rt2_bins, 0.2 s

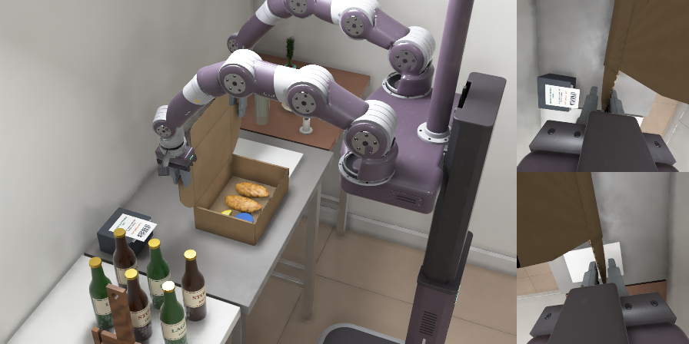R 568 -180 223, -1 18 -98, 100 0 -1, 21. L 570 180 224, -1 -18 -98, -100 0 1, 21. Base. Camera -203 1431 1443, 31 -71 -63, -92 -40 0

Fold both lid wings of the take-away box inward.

0 128 128 128 126 127 128 206 128 128 128 128 128 128 205 128 128 128
